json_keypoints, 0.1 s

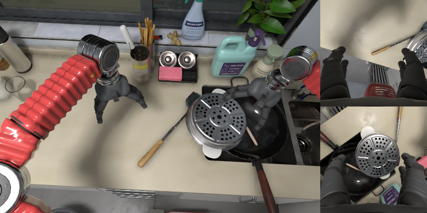R 576 -85 1003, -12 29 -95, 55 82 18, 126, tips 18 -74 147, 18 74 147, -18 74 147, -18 -74 147. L 546 320 1032, -11 -9 -99, 39 -92 4, 126, tips 18 74 147, 18 -74 147, -18 -74 147, -18 74 147. Camera 242 190 1661, 45 1 -89, 5 -100 2
{"right": {"points": [590.3, -119.4, 1116.6, 536.0, -144.6, 989.5, 616.1, -25.2, 1015.5], "thumb": [18.4, -73.9, 146.7], "index": [18.4, 73.7, 146.7], "middle": [-18.4, 73.7, 146.7], "ring": [-18.4, -73.7, 146.7]}, "left": {"points": [558.8, 330.8, 1150.5, 574.0, 252.9, 1034.6, 517.1, 387.3, 1028.8], "thumb": [18.4, 74.0, 146.6], "index": [18.4, -74.1, 146.5], "middle": [-18.4, -74.1, 146.5], "ring": [-18.4, 74.1, 146.5]}}

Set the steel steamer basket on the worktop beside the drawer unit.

{"right": {"points": [589.4, -154.3, 1090.9, 523.0, -156.6, 967.1, 627.1, -58.1, 995.7], "index": [18.4, 73.6, 146.7]}, "left": {"points": [587.7, 283.4, 1127.8, 608.4, 203.9, 1013.8, 533.0, 328.9, 1006.7]}}
